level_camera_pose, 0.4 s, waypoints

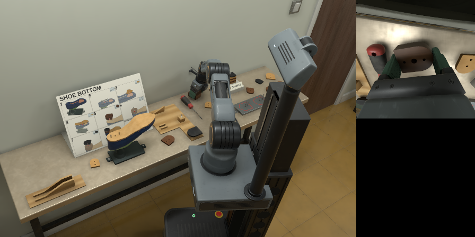R 200 1262 1645, -16 98 13, 64 0 77, 70. Base. Camera 1293, 5 67 74, 100 -7 0
R550815661484598513564500577070 B500500500

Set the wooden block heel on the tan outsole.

R538794635480598506530500595061
